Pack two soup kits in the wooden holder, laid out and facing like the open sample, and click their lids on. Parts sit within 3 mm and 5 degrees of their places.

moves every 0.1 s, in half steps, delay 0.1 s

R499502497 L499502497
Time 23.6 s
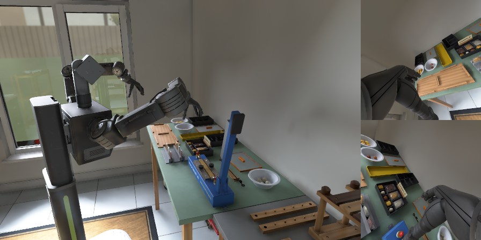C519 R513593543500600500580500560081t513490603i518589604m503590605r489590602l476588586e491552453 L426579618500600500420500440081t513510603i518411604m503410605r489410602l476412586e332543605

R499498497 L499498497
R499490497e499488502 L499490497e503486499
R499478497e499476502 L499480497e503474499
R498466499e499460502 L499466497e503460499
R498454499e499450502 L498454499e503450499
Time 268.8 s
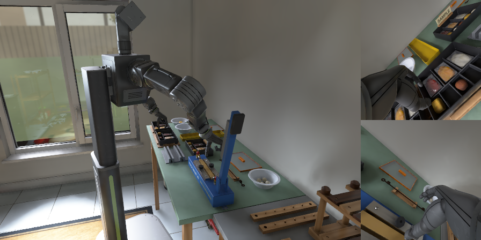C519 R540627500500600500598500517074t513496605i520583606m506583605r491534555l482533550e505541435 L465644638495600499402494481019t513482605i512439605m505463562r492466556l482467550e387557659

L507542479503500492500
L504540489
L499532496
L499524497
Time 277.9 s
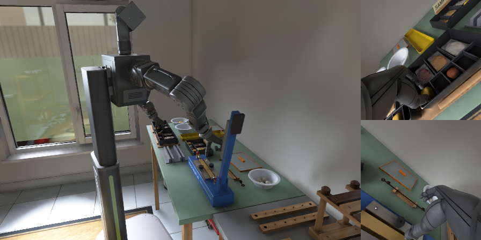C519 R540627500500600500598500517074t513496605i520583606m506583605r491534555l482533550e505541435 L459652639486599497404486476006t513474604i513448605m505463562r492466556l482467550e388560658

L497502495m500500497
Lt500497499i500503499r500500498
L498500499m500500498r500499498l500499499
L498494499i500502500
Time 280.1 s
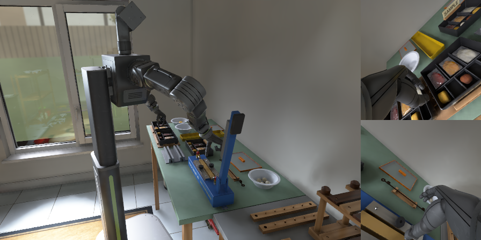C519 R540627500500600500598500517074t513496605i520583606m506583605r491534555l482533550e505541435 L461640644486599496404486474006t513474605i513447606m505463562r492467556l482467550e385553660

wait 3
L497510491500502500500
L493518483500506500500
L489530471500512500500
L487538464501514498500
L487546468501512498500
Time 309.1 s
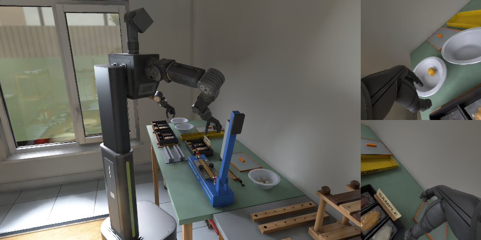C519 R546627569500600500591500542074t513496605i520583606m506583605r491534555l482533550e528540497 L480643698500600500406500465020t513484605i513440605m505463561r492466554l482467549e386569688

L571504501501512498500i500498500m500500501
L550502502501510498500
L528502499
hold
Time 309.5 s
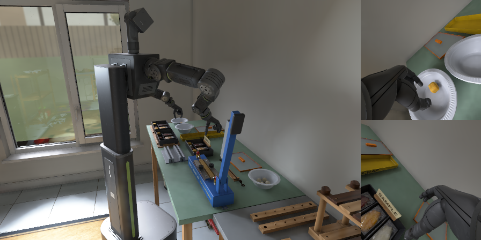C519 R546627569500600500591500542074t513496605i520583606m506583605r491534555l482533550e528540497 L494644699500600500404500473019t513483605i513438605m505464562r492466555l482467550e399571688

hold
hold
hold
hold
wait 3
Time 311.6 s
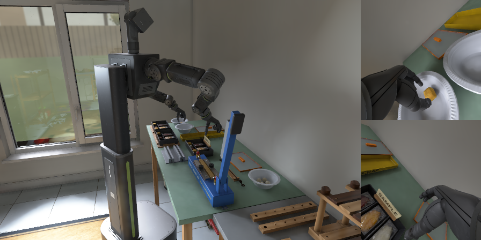C519 R546627569500600500591500542074t513496605i520583606m506583605r491534555l482533550e528540497 L499652697500600500404500471020t513483605i513438605m505464562r492466555l482467550e407575684

L496520499
L496510499
hold
hold
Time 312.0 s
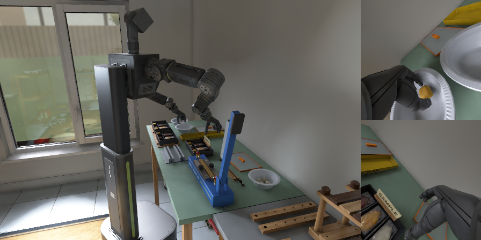C519 R546627569500600500591500542074t513496605i520583606m506583605r491534555l482533550e528540497 L500656697500600500404500471020t513483605i513438605m505464562r492466555l482467550e408577683

hold
Lt500495500i500505500
Li500510500
Lt500495500i500506500
Lt500495500i500505500
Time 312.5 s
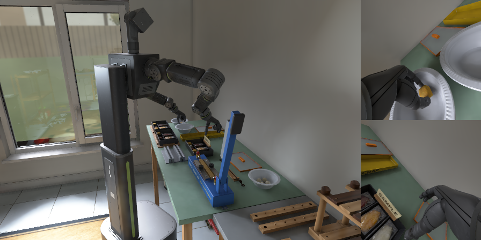C519 R546627569500600500591500542074t513496605i520583606m506583605r491534555l482533550e528540497 L499656697500600500404500471013t513479605i513444606m505464562r492466555l482467550e408577683

Lt500497499i500503499
Lt500497499i500504499m500500498r500500499l500500499
Lt500496499i501506499r500500498l500500498
Lt500495499m500500497
Lr500500498l500500498
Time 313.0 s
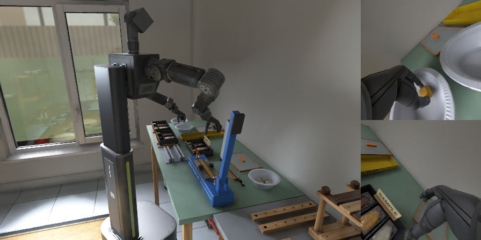C519 R546627569500600500591500542074t513496605i520583606m506583605r491534555l482533550e528540497 L499656697500600500404500471011t513478604i513446606m505464560r492466554l482467549e408577683

hold
hold
L496484499
L495466496e515480511
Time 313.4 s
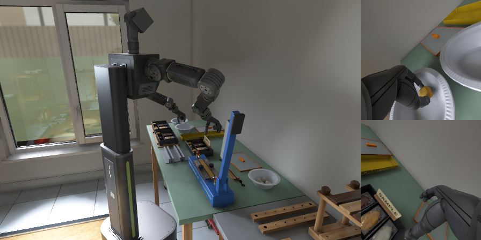C519 R546627569500600500591500542074t513496605i520583606m506583605r491534555l482533550e528540497 L499656697500600500404500471011t513478604i513446606m505464559r492467552l482467547e408577683

L491438489500506500500i500504499m500500499r499499499
L487420475500512500500
L476418452499524502500
L469426429500536500500
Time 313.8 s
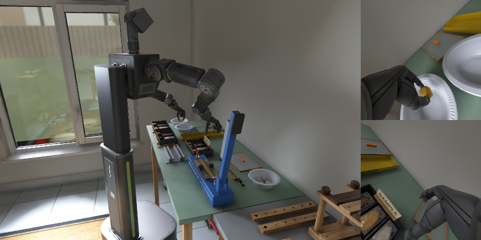C519 R546627569500600500591500542074t513496605i520583606m506583605r491534555l482533550e528540497 L499647695500600500403500474010t513478604i513446606m505463558r491466552l482467547e405573686

L462446411500546500500
L458464404498550499500
L457482401497552501500
L457492401497552501500
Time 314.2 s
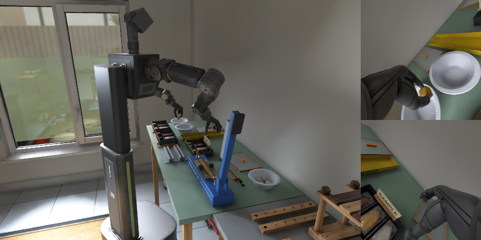C519 R546627569500600500591500542074t513496605i520583606m506583605r491534555l482533550e528540497 L494638682500600501400500498010t513478604i513446606m505463558r491466552l482467547e398568690

L458500399497552501500
L458502399498552499500e520490504
L458502399498552499500
L457502401500552500500
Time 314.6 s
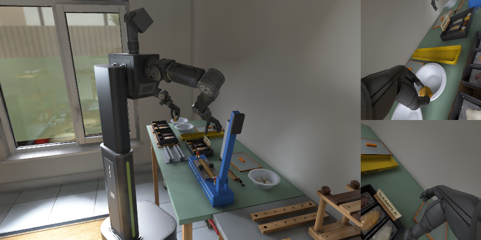C519 R546627569500600500591500542074t513496605i520583606m506583605r491534555l482533550e528540497 L488637667500600500403500526010t513478604i513446606m505463558r491466552l482467547e395566691

L457502401500552500500
L458504399499552502500
L458502399497550501500
L458502399497550501500
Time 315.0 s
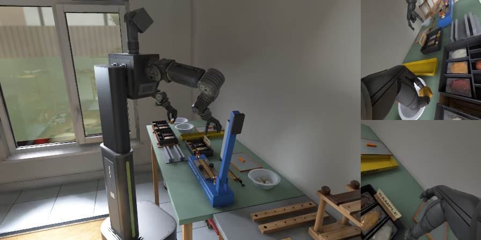C519 R546627569500600500591500542074t513496605i520583606m506583605r491534555l482533550e528540497 L481637651500600501415500552010t513478604i513446606m505463558r491466552l482467547e396565691

L457502401498550499500
L457502401500552500500e559504494
L457502401500552500500e563504494
L459500402500552500500
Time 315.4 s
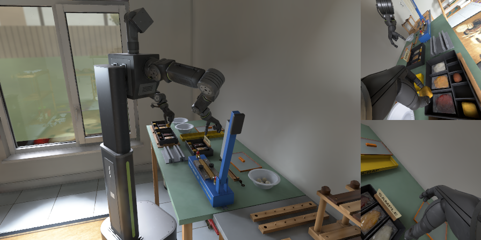C519 R546627569500600500591500542074t513496605i520583606m506583605r491534555l482533550e528540497 L475637635500600500432500574010t513478604i513446606m505463558r491466552l482467547e399565691

L458502404498550499500
L458504406499550502500
L460510411497546501500
L465518421499540502500
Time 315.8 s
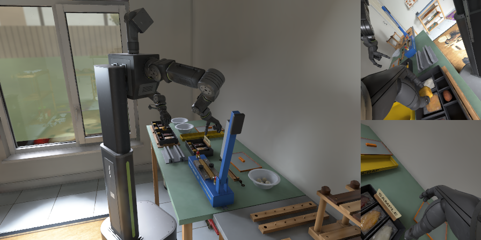C519 R546627569500600500591500542074t513496605i520583606m506583605r491534555l482533550e528540497 L469637620500600500456500590010t513478604i513446606m505463558r491466552l482467547e406567690

L474528445500528500500
L484534467500516500500
L490528486
hold
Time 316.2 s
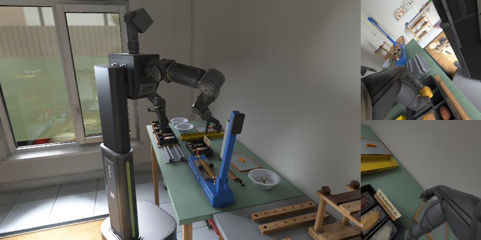C519 R546627569500600500591500542074t513496605i520583606m506583605r491534555l482533550e528540497 L466641611500600500470500595010t513478604i513446606m505463558r491466552l482467547e413570686

hold
hold
hold
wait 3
L494514498
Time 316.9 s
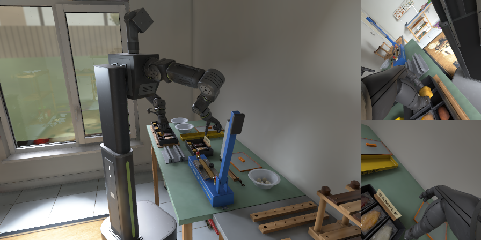C519 R546627569500600500591500542074t513496605i520583606m506583605r491534555l482533550e528540497 L466642611500600500470500596010t513478604i513446606m505463558r491466552l482467547e413571686

L494528498500498500500
L492544497
L494552498501496498500
L494548498
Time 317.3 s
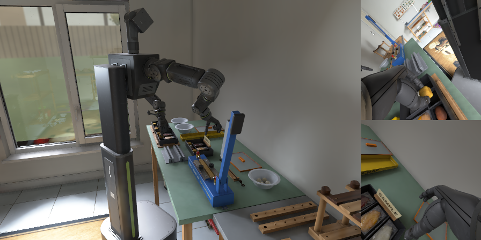C519 R546627569500600500591500542074t513496605i520583606m506583605r491534555l482533550e528540497 L465647610499600500470500595010t513478604i513446606m505463558r491466552l482467547e413573685

L496540501
hold
hold
L496506499
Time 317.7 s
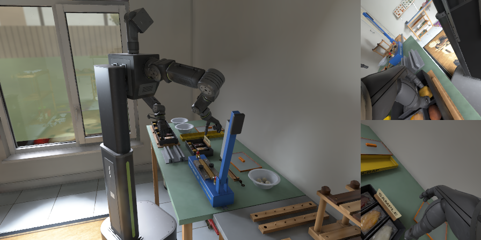C519 R546627569500600500591500542074t513496605i520583606m506583605r491534555l482533550e528540497 L465652610500600500469500595010t513478604i513446606m505463558r491466552l482467547e412576683

hold
L496502499
hold
Lt501498500i500502500
Lt499500500i500501500
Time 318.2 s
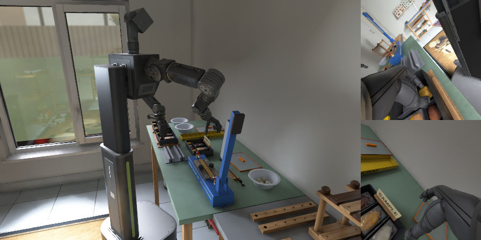C519 R546627569500600500591500542074t513496605i520583606m506583605r491534555l482533550e528540497 L465653610500600500468500595010t513478604i513446606m505463558r491466552l482467547e412576683

Lt500501500i500499500
Lt500502500i500498500
Lt500502500i500497500
Lt500503500i500497500
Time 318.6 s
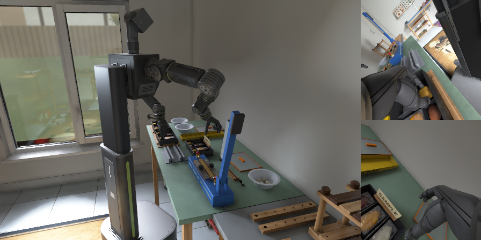C519 R546627569500600500591500542074t513496605i520583606m506583605r491534555l482533550e528540497 L465653610500600500468500595013t513480605i513444606m505464558r491466552l482467547e412576683

Li500495500m500500501r500500501l500500501
Lt500501500i500497500m500500502r500500502
hold
Li500500499m500500502r500500502l500500501
Lm500500502l501500501
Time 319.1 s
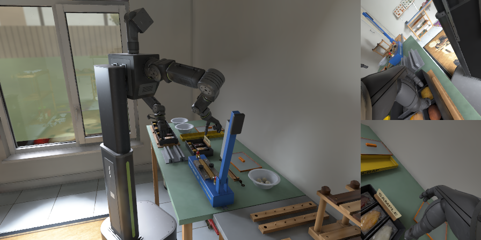C519 R546627569500600500591500542074t513496605i520583606m506583605r491534555l482533550e528540497 L465653610500600500468500595017t513482604i513440605m505464560r491466554l481467548e412576683

Ll501500501
Lm500500502r500500501l501500501
hold
L496496499
L496488499
L498474499
L501458498
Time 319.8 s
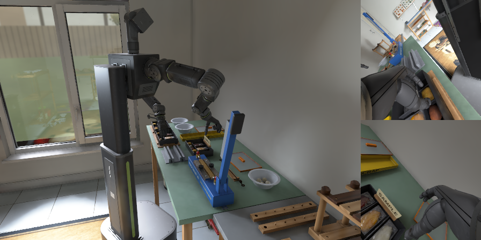C519 R546627569500600500591500542074t513496605i520583606m506583605r491534555l482533550e528540497 L465651610500600500468500595017t513482604i513440605m505464563r491466555l482467550e412576683

L509450492
L520452484e549478499
L526460479
L526470479
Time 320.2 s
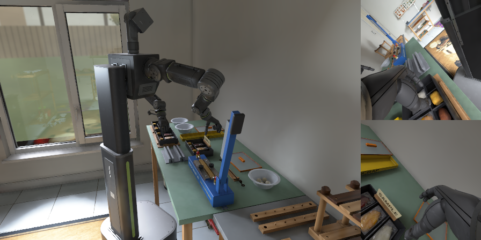C519 R546627569500600500591500542074t513496605i520583606m506583605r491534555l482533550e528540497 L467644609500600500468500595017t513482604i513440605m505464563r491466555l482467550e413574684

L518482485
L509492492
hold
hold
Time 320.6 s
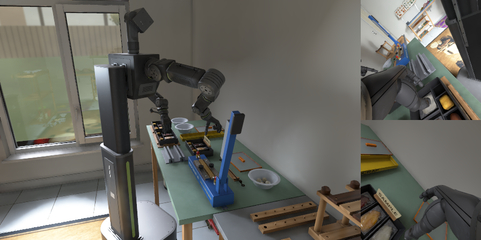C519 R546627569500600500591500542074t513496605i520583606m506583605r491534555l482533550e528540497 L471641607500600500468500595017t513482604i513440605m505464563r491466555l482467550e418572684

hold
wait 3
L492502506500498500500t500506500i499494500
L487504515500494500500t500512500i499488500
L481506525500488500500t500516500i500484500
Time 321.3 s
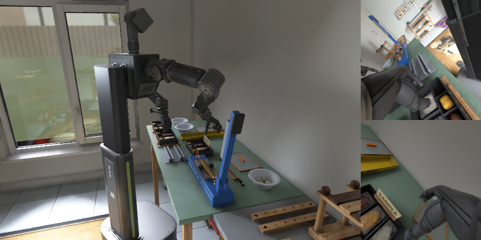C519 R546627569500600500591500542074t513496605i520583606m506583605r491534555l482533550e528540497 L471641607500600500468500595021t512484605i513437605m505464563r491466555l482467550e418572684

L476506534500484500500
L470508545500478500500
L465510554500476500500t500502500
L460512565500470500500
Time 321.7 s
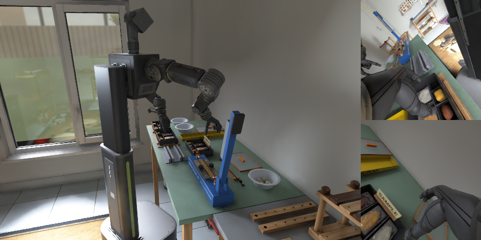C519 R546627569500600500591500542074t513496605i520583606m506583605r491534555l482533550e528540497 L468641613500600500459500591042t512498605i513424605m505464563r491466555l482467550e411572686

L457514572500468500500
L455514578500464500500
L453516579502464501500
L453514577502464501500
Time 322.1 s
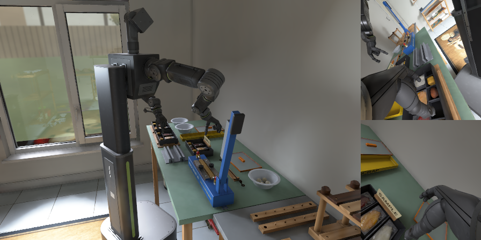C519 R546627569500600500591500542074t513496605i520583606m506583605r491534555l482533550e528540497 L461643624500600499444501583042t512498605i513423605m505464563r491466555l482467550e397570689

L454514573502466501500
L460520565500470500500
L465528554500474500500
L477536537
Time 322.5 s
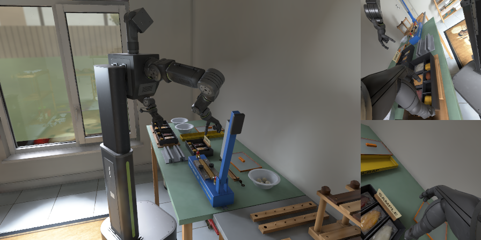C519 R546627569500600500591500542074t513496605i520583606m506583605r491534555l482533550e528540497 L455645636500600500429500571042t512498605i513423605m505464563r491466555l482467550e384567689

L487540521
L493536508500496500500
L497528501
L497518501
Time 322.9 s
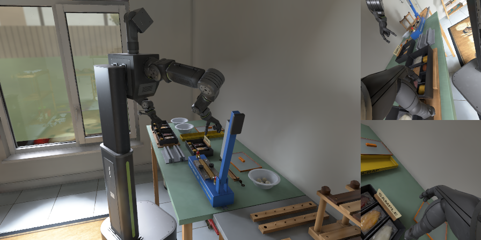C519 R546627569500600500591500542074t513496605i520583606m506583605r491534555l482533550e528540497 L453651640500600500425500567042t512498605i513423605m505464563r491466555l482467550e380567688

L497510503
hold
hold
L497502503
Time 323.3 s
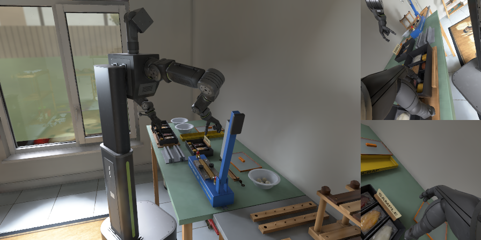C519 R546627569500600500591500542074t513496605i520583606m506583605r491534555l482533550e528540497 L453652640500600500425500566042t512498605i513423605m505464563r491466555l482467550e381568688

L497502503
hold
L497502501
L498500499
L499498496
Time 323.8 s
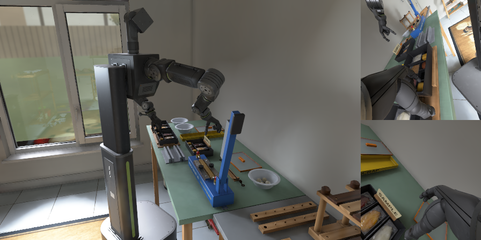C519 R546627569500600500591500542074t513496605i520583606m506583605r491534555l482533550e528540497 L453653641500600500425500566042t512498605i513423605m505464563r491466555l482467550e381568688

L497484495
L501470496
L517456493
L536450487
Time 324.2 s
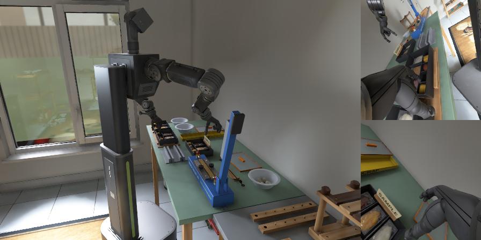C519 R546627569500600500591500542074t513496605i520583606m506583605r491534555l482533550e528540497 L453649640500600500425500566042t512498605i513423605m505464563r491466555l482467550e380567688

L555454480
L565464477
L559476480
L546484484e571510503
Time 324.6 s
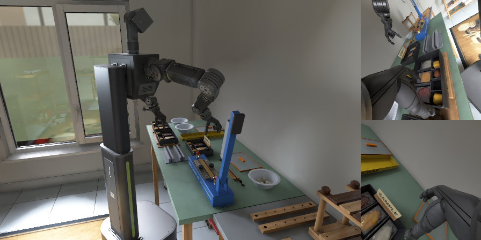C519 R546627569500600500591500542074t513496605i520583606m506583605r491534555l482533550e528540497 L462642637499600500425500566042t512498605i513423605m505464563r491466555l482467550e385567689

L525492489
L510496495
hold
hold
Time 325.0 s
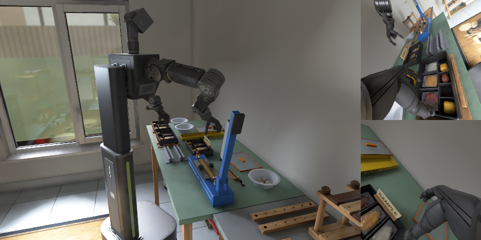C519 R546627569500600500591500542074t513496605i520583606m506583605r491534555l482533550e528540497 L467640636499600500425500566042t512498605i513423605m505464563r491466555l482467550e391568690

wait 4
L497504501
hold
hold
hold
L496502499
hold
hold
hold
L485506501
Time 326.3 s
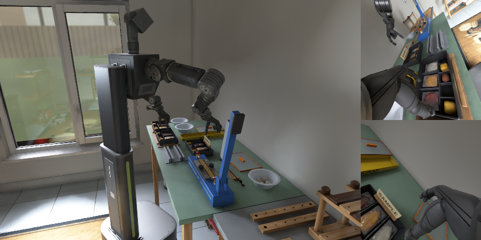C519 R546627569500600500591500542074t513496605i520583606m506583605r491534555l482533550e528540497 L468641636500600500425500566042t512498605i513423605m505464563r491466555l482467550e391568690

L473508506
L454514510
L441518512
L427526516
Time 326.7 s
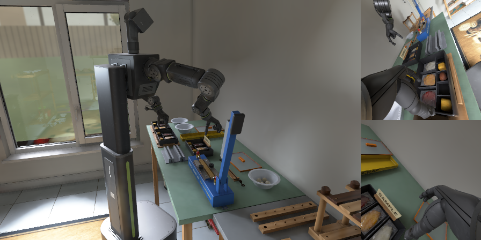C519 R546627569500600500591500542074t513496605i520583606m506583605r491534555l482533550e528540497 L465641636500600500425500566042t512498605i513423605m505464563r491466555l482467550e388567690

L423534516
L439544513
L461552508503500499500
L482548503
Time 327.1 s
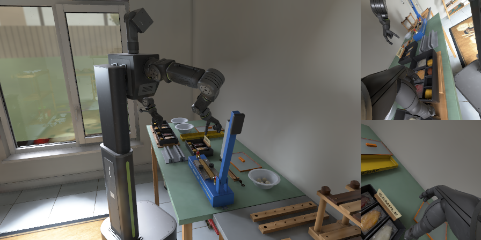C519 R546627569500600500591500542074t513496605i520583606m506583605r491534555l482533550e528540497 L454646639500600500425500566042t512498605i513423605m505464563r491466555l482467550e380566689

L494538500
L497522501500500500500
L499512504
L501506504
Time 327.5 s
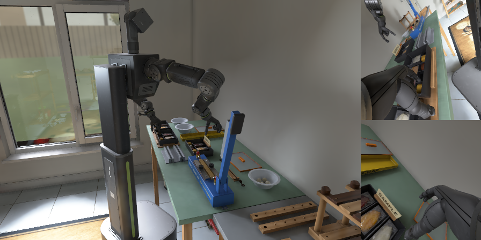C519 R546627569500600500591500542074t513496605i520583606m506583605r491534555l482533550e528540497 L452652639500600501425500566042t512498605i513423605m505464563r491466555l482467550e380568688

L503504505
hold
L501502503
hold
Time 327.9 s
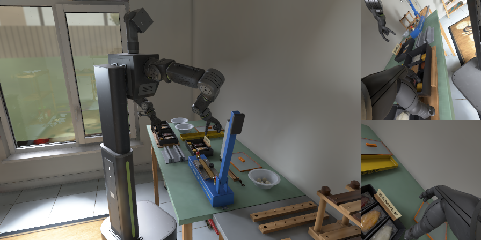C519 R546627569500600500591500542074t513496605i520583606m506583605r491534555l482533550e528540497 L453653640500600500425500566042t512498605i513423605m505464563r491466555l482467550e381568688

hold
hold
L497500497
L497496495
L497482495
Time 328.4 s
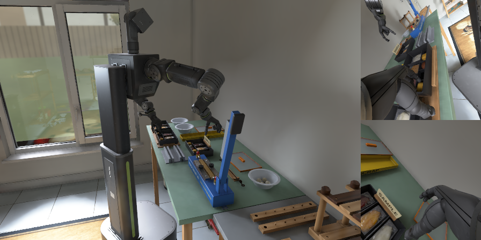C519 R546627569500600500591500542074t513496605i520583606m506583605r491534555l482533550e528540497 L453653640500600500425500566042t512498605i513423605m505464563r491466555l482467550e381568688

L499468496
L517454493
L537448489
L559454482
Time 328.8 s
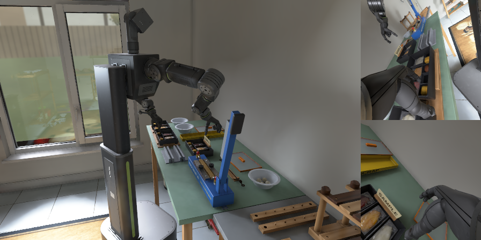C519 R546627569500600500591500542074t513496605i520583606m506583605r491534555l482533550e528540497 L454647639500600500425500566042t512498605i513423605m505464563r491466555l482467550e380567689

L568464478
L564476479
L547484484498500499500e573506503
L527492490
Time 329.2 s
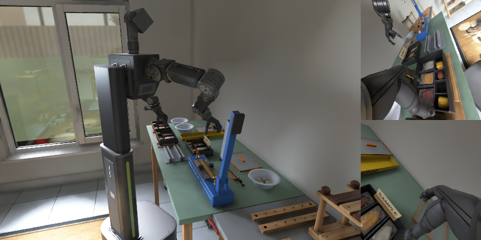C519 R546627569500600500591500542074t513496605i520583606m506583605r491534555l482533550e528540497 L465641636500600500425500567042t512498605i513423605m505464563r491466555l482467550e387568689

hold
hold
hold
hold
hold
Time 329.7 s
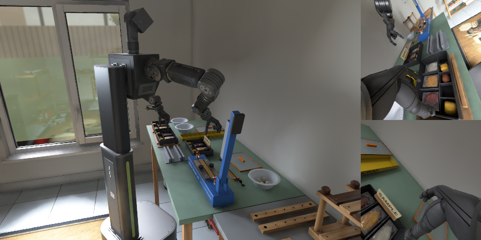C519 R546627569500600500591500542074t513496605i520583606m506583605r491534555l482533550e528540497 L468640636500600500425500567042t512498605i513423605m505464563r491466555l482467550e391568690

hold
L496502501500496500500t500496500i500507500
L494504500502492501500t500490500i500513500
L493504502501488503500t500489500i500513500
L491506501501484503500t500490500i500513500
L489506503501478503500t500492500i500512500
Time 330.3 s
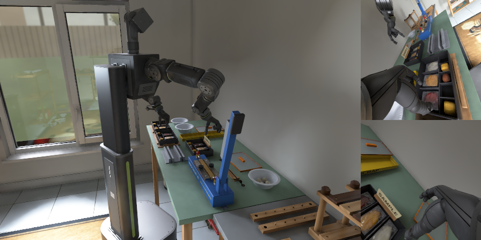C519 R546627569500600500591500542074t513496605i520583606m506583605r491534555l482533550e528540497 L467641636499600500423499563026t512489605i513436605m505464563r491466555l482467550e390568689

L487508502501474503500t500492500i500510500
L487508502501468503500t500491500i500504500
L486508504501466503500t500497500i500501500
L484510503501462504500t500497499i500505499m500500498r500500499l500500499
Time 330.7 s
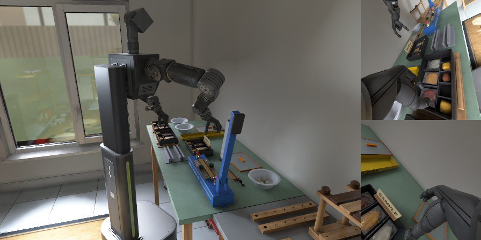C519 R546627569500600500591500542074t513496605i520583606m506583605r491534555l482533550e528540497 L466642636497600500414497551012t512479605i513446605m505464563r491466555l482467550e386571687

L484510503503462505500t500498500i500502500m500499500r500500501l500500501
L484510503503462505500t500498500i500501500m500499500
L484510503503462505500t500496499i500501499m500500499r500500499l500500499
L484510503503462503500t500498500i500499500m500501500r500501500l501500500
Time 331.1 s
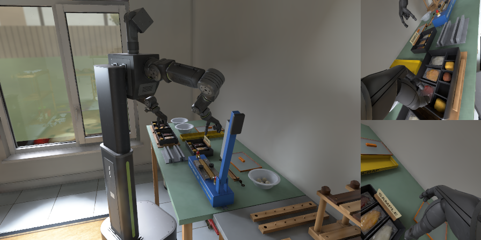C519 R546627569500600500591500542074t513496605i520583606m506583605r491534555l482533550e528540497 L464643637494600500406494532009t513477605i513448605m505463562r491466556l482467550e382575684

L482510504503460503500t500497500i500501500
L482510503503460505500t500497500i500502500m500500499r500500499l500500499
L484510503501462504500m500500498r500500498l500500498
L484512503501462504500i500501500m500500501r500499500l500500501
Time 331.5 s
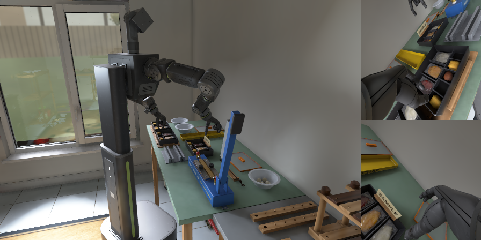C519 R546627569500600500591500542074t513496605i520583606m506583605r491534555l482533550e528540497 L461644637491600500401492511004t513474604i513450605m505464561r491466555l482467549e378579680

L484514505503464505500t500501500i500498501r500500501l500500501
L484516503503466503500
L486520504503470503500
L491526503501478503500
